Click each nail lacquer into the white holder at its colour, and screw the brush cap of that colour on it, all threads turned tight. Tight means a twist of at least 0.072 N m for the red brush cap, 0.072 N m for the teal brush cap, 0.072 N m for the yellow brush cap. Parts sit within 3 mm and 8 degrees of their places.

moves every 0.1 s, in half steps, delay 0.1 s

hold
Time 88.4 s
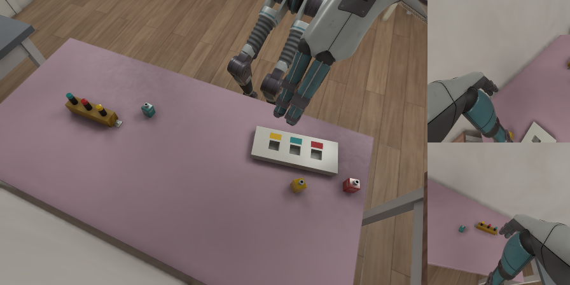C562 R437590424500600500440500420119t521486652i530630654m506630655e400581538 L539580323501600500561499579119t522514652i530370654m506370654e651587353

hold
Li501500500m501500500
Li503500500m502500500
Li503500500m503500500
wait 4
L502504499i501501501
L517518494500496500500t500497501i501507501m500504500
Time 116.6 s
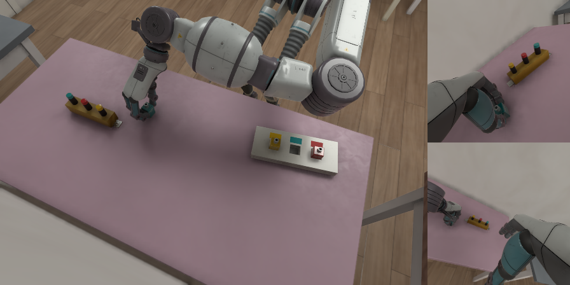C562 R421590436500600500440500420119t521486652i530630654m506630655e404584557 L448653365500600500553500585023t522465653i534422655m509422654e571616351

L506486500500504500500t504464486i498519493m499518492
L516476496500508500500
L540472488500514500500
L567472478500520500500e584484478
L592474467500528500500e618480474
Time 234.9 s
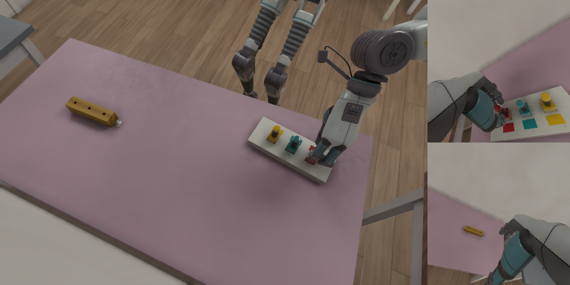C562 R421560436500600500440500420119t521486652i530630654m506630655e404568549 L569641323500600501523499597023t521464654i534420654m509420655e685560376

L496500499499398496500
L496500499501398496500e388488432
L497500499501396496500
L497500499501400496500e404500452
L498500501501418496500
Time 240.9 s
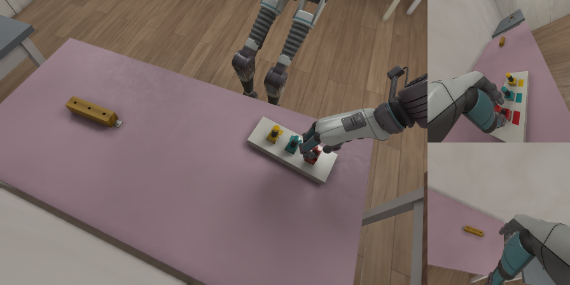C562 R421560436500600500440500420119t521486652i530630654m506630655e404568549 L569642323501600501599498513024t522464653i533420655m509420655e688561379

L499498503498442501500
L498500501498440501500
L498500501498438501500
L498500501498438501500
Re499500498 L498500501498436501500e486492486
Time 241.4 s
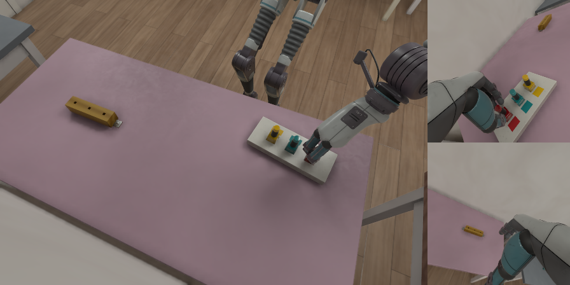C562 R421560436500600500440500420119t521486652i530630654m506630655e404568549 L569642323501600501577498564023t522464653i533420655m509420655e692561382

L498500501497432499500
L497498499497420499500
L496500501497414499500
L496502501499408498500e424484438
L496500499499400498500
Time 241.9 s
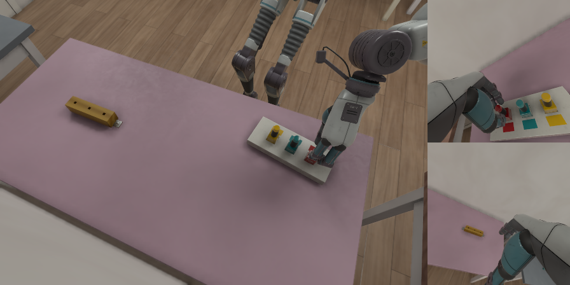C562 R421560437500600500440500420119t521486652i530630654m506630655e404568549 L568642324500600501521499598023t522464653i533420655m509420655e684560375

L497500497499396496500
L496502501501396496500e391490433
L496502501501396496500
L497500499501400496500e402500452
L498502501502418495500
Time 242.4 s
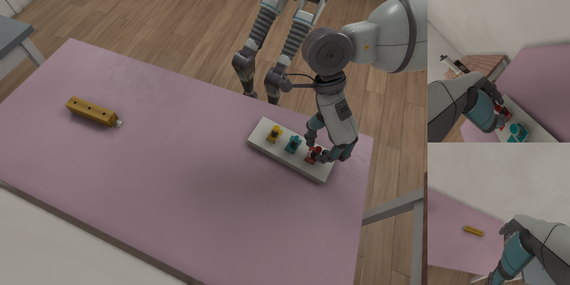C562 R421560436500600500440500420119t521486652i530630654m506630655e404568549 L568642323499600500434499575023t522464653i533420655m509420655e660557359

L498498501501440496500
L501500502501466497500
L500500500501488497500
hold
hold
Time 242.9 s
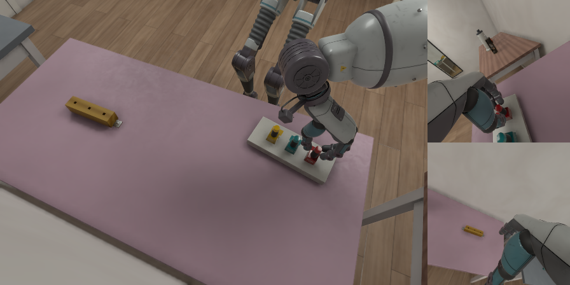C562 R421560436500600500440500420119t521486652i530630654m506630655e404568549 L568642323501600500407501538023t522464653i533420655m509420655e649559355

hold
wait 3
L498500501500502500500t500499500i500503500m500502500
L497500499500504500500t500496500i500506500m500505500
L499500498500504500500i500506500m500505500
L499500498500504500500t500496501i500507500m500505500
